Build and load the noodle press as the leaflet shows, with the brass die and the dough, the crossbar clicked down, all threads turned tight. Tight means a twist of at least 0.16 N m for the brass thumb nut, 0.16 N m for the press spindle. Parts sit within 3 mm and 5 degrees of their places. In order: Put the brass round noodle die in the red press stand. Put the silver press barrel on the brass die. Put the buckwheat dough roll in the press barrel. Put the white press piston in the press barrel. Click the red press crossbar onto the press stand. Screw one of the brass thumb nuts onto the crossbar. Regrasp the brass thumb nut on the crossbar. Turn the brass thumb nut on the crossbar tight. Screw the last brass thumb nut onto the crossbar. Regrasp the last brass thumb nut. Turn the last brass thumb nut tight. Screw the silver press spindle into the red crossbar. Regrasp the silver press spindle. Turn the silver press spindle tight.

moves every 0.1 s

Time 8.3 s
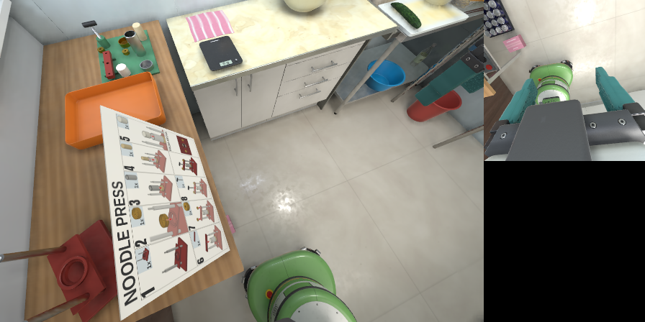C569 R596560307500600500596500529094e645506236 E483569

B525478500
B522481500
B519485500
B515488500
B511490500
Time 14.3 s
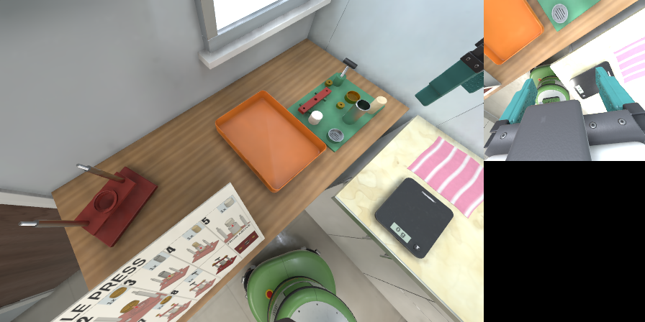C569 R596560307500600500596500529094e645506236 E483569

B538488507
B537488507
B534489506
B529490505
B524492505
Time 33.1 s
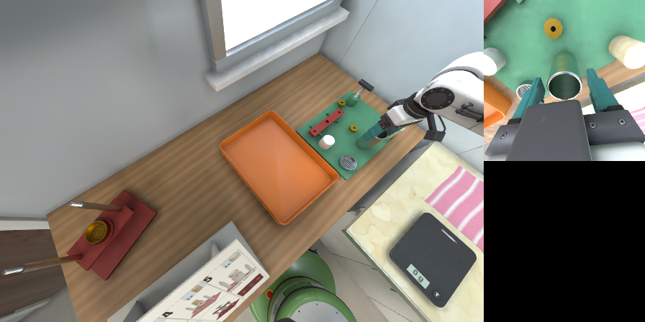C569 R616622320500600499597500524068e642549240 E483569

hold
hold
R500500500500500500472
hold
hold
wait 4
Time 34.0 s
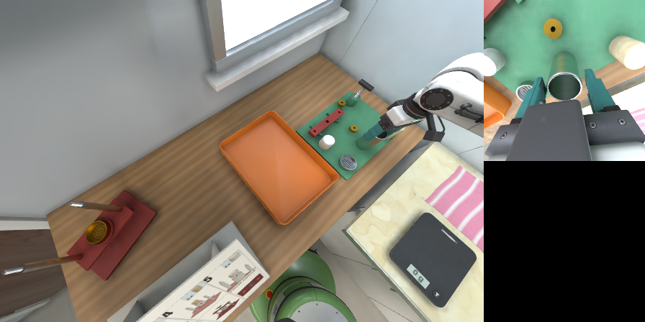C569 R616622320500600500597500524063e642549240 E483569

hold
hold
hold
R499493500
R498482500
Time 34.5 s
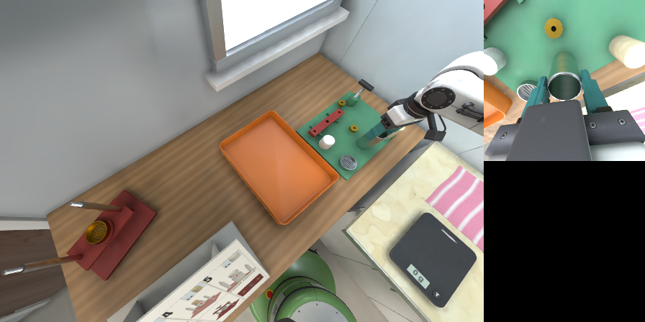C569 R615621320500600499597501524050e642548240 E483569

R490473503
R476471508501500500500
R461476511e497491523
R452482511e493495530
R447486508e491498531
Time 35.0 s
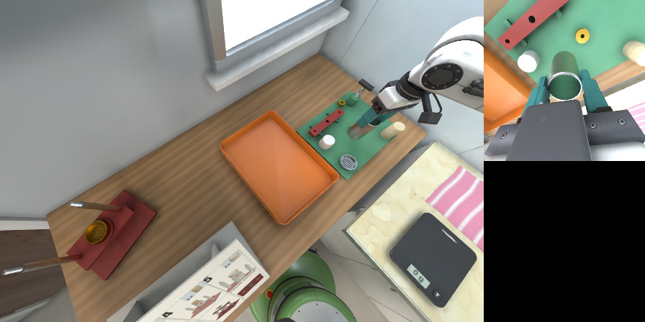C569 R598609325500600500597500524050e641544248 E483569

R444488505e488501533
R444490501e487502532
R444491499e485503532
R445491495500499500500e482504533
R445491493e481503533
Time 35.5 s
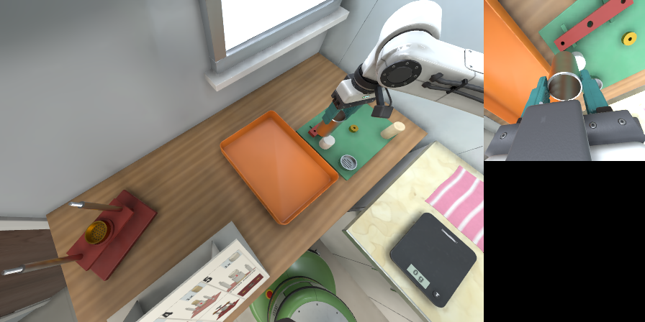C569 R568604324500600500597500525050e634545266 E483569

R445492490e479503533
R445492487e476503533
R446491484e473503533
R447491483e472503532
R448491481e469503532
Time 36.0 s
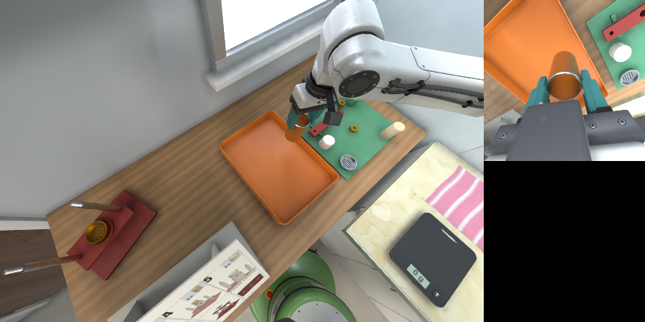C569 R539600317500600500597500525050e621547284 E483569

R449491479e465502532
R449490477e463502531
R449490475e460502530
R450491474e458490531
R451491473e456480531
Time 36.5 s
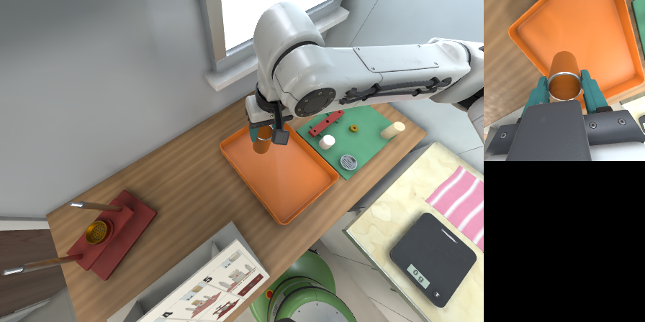C569 R512595304500600500597500525050e600546301 E483569

R452490473e451482528
R452490472
R453490471
R453490470500499500500
R453490469
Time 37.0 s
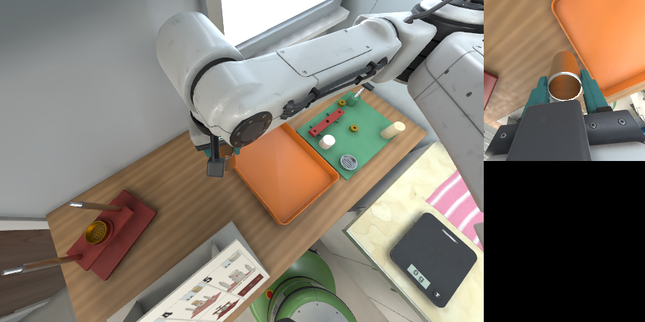C569 R486590289501600500597499526050e571541313 E483569

R453491469e441495507
R454491469e442493503
R454491469e443494499
R453491469e441495494
R453492470e444495491
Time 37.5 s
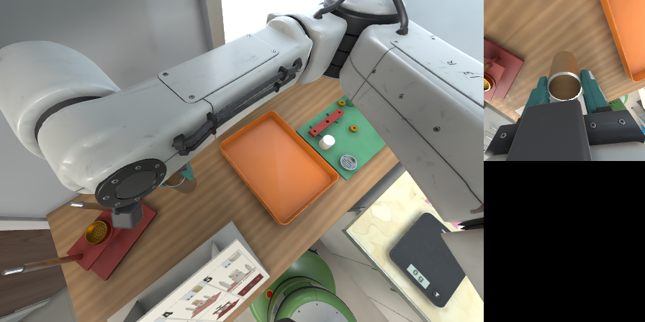C569 R461586272501600500597499526050e539538314 E483569

R453493470e445494487
R453494470e447492484
R452495470500499501500
R451495472
R451496473
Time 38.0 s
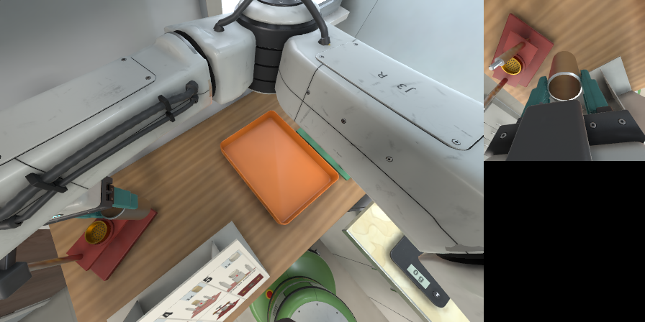C569 R435584257500600500596500526050e510535304 E483569

R450498475e453494470
R449501477e456493468
R448504480e460496466
R449509484e463499464
R451514488e467502463
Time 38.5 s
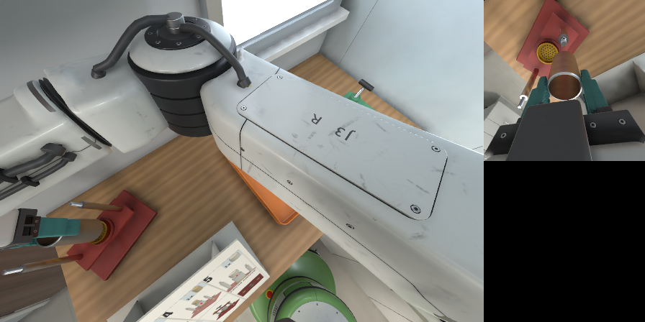C569 R408587245501600500596500526050e486533286 E483569

R462519494e475506469
R479521498e487508482
R493517501
R498508502
hold
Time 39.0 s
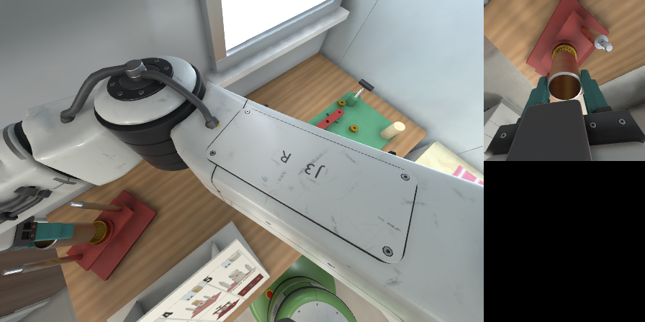C569 R399595244500600500596500526050e479537277 E483569

hold
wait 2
R501507501
R502515501
R501516500
R500512500
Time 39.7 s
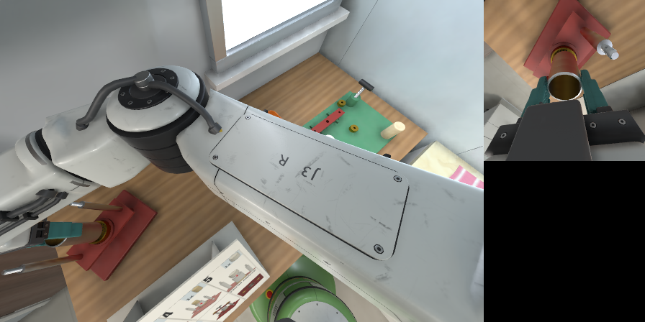C569 R400600245500600500596500526050e480540277 E483569

R500510500
R501510500
R501509500
R500508500
hold
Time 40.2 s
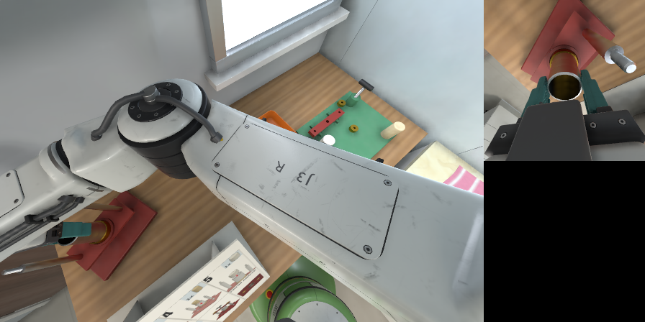C569 R400606245500600500596500527050e480543276 E483569

hold
hold
R500501499500500500510
R500501499500500500508
hold
hold
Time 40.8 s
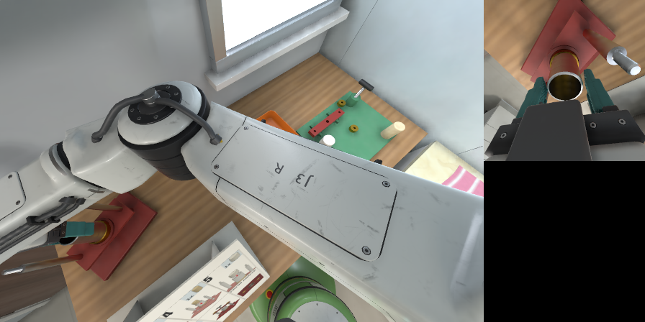C569 R400606244500600500596500527060e480543276 E483569

hold
hold
R501493500
R501481500e498487503
R500479500
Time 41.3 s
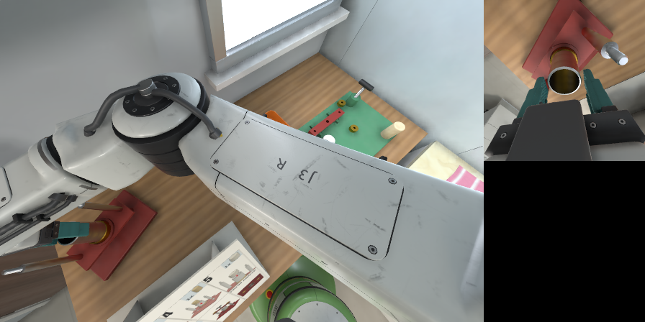C569 R400602244499600500596500526058e480541276 E483569

R500488501
hold
hold
hold
R504480503
R510461508
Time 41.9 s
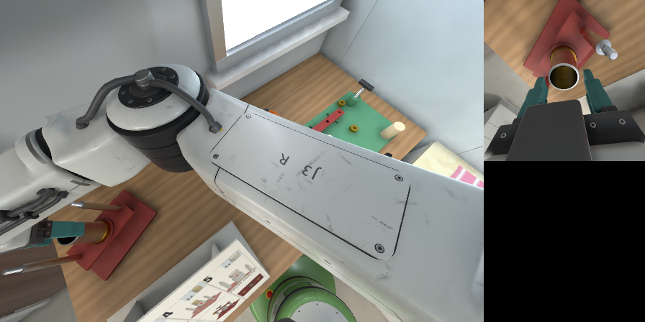C569 R400597245500600500596500527058e480538278 E483569

R521457517
R532467523e525485532
R540478529e534490537
R544487532e539495537
R546494533e543501535
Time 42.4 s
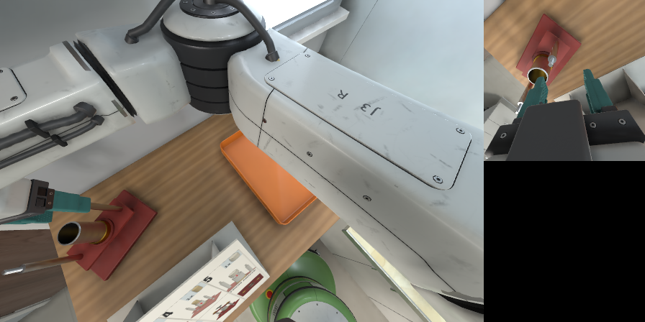C569 R417581258499600500596501526058e495531295 E483569

R547498532e546504532
R548502532e546505528
R548505532e548506525
R548507531499499499500e550506522
R548508530
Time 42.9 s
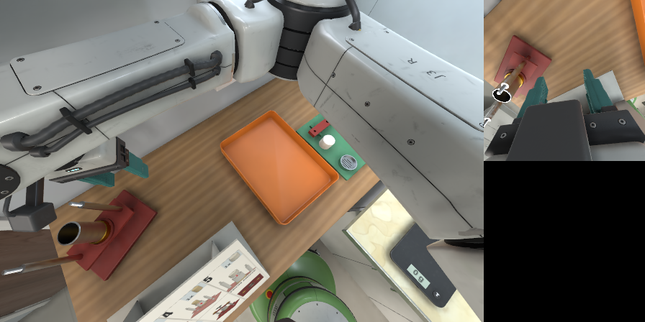C569 R443582275499600500596501527058e521534309 E483569

R548508529
R548508529
R548509528
R549510528e554505504
R549510527e555503501
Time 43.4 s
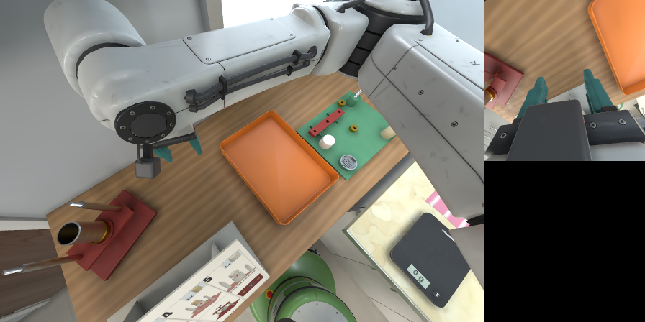C569 R468588290500600499596501527058e551539315 E483569

R549510527e555505497
R549511525e555507493
R550510525e555504490
R550510524501499500500
R551510524
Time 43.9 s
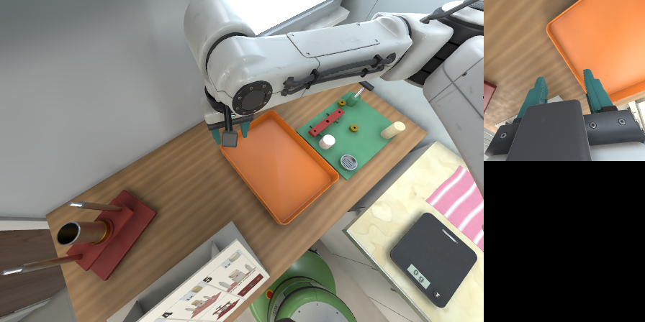C569 R495593304499600500596501528058e581542310 E483569

R551510523
R551510522500500499500e549501477
R551509521e546499475
R552509521e543498473
R552509520e541499471
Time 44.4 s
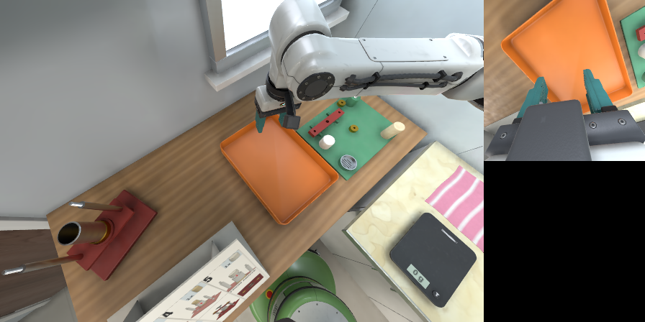C569 R520598314500600500596500528058e607543297 E483569

R553508519e538498470
R553508518e535498469
R553507517500499500500e531497469
R554507516e528497469
R555507514e525496470
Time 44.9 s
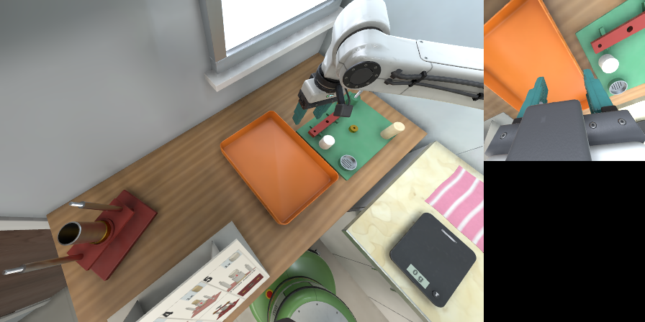C569 R551603325500600500596500529058e625542280 E483569

R554506513
R555505512
R555504511
R556504510e516493474
R556503509
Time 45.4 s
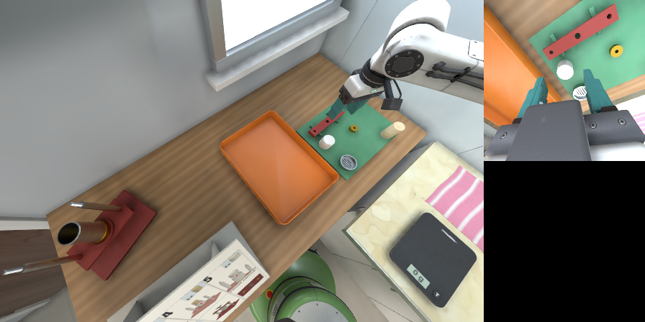C569 R581606331499600500596501529058e636540265 E483569

R556502507
R556502505
R556502504e509494481
R556501502500499499500e508493482
R557500500e507494483
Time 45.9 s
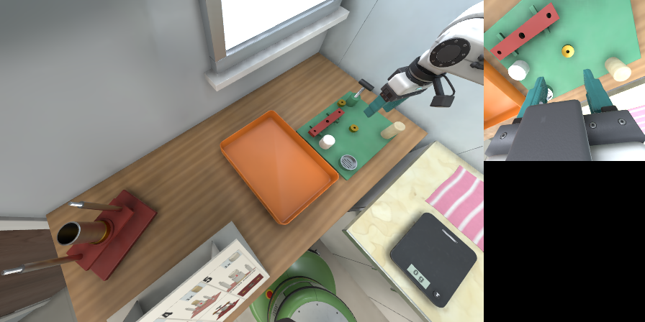C569 R611607334500600500595500530058e641537254 E483569

R557501498e506496483
R555503496e505498484
R550506494e504499486
R542510493
R526515495
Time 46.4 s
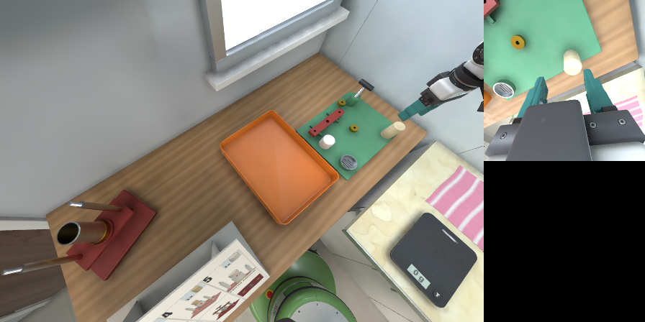C569 R639610331500600500595500530058e643537246 E483569

R511518498
R503512500
R501504500
hold
hold
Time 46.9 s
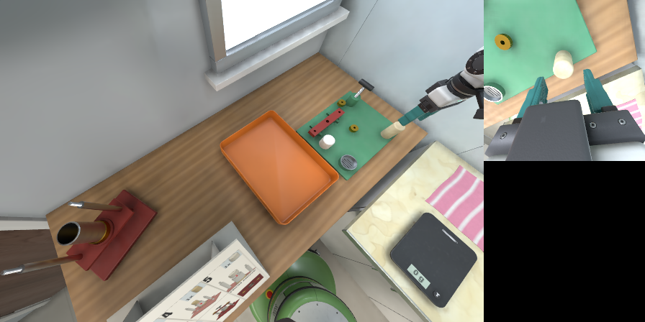C569 R642615331500600500595500530058e643540246 E483569

R498511500
R498522500
R498524500
R500518500
R500511499
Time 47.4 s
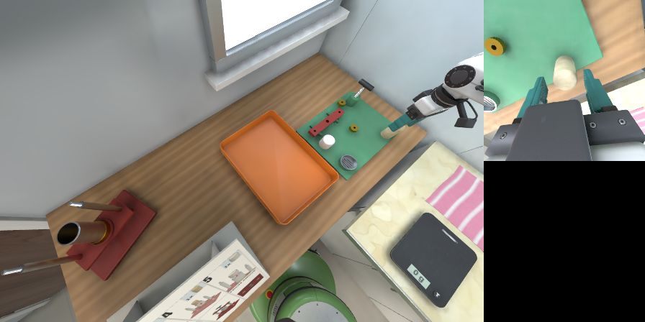C569 R641624331500600500595500530058e641545247 E483569

hold
R500500500
hold
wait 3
Re496516496
Re493527494
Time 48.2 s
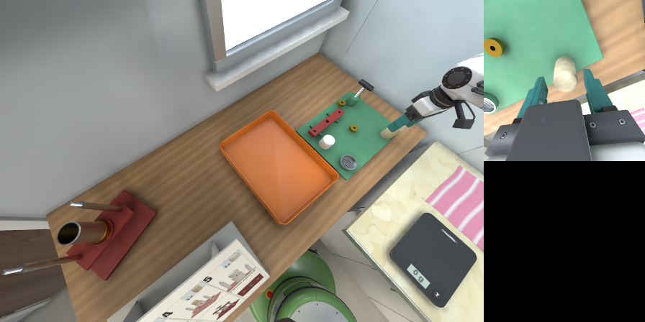C569 R641625331500600500595500530058e641549246 E483569

Re491530495
R500500500500500500500e490529497
Re489527498
hold
hold
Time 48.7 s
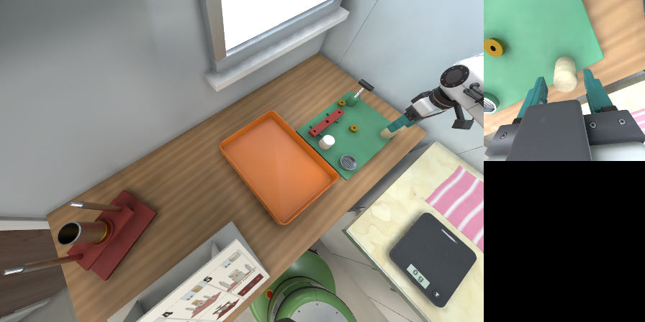C569 R641625331500600500595500530058e636562245 E483569

hold
R500499500500500500473
hold
hold
hold
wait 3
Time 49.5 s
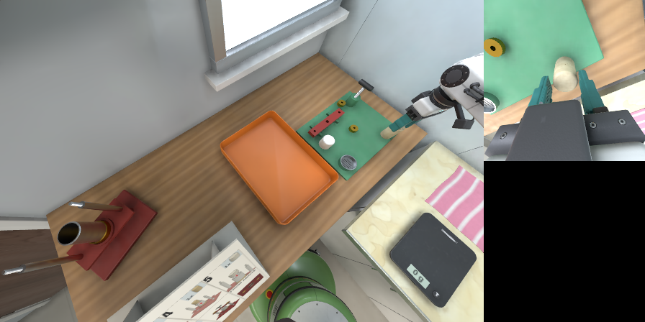C569 R641625331500600500595500530039e636562245 E483569

hold
hold
R499491500
R498481500
R499483500
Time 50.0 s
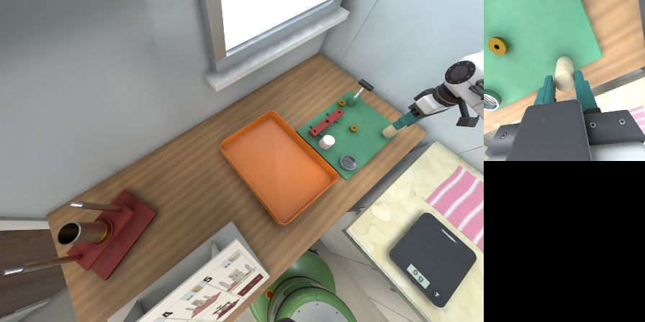C569 R641621331500600500595500530032e637560245 E483569

R500492500
hold
hold
R484489503
R466480506
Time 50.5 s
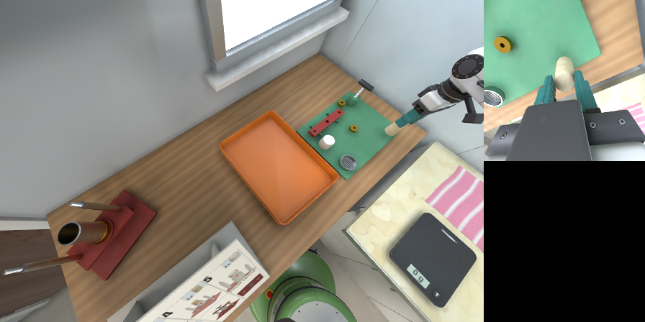C569 R639618331500600500595500530032e637559245 E483569

R454478506
R450481505
R447484504
R446486502e498493515
R445487499e501485516
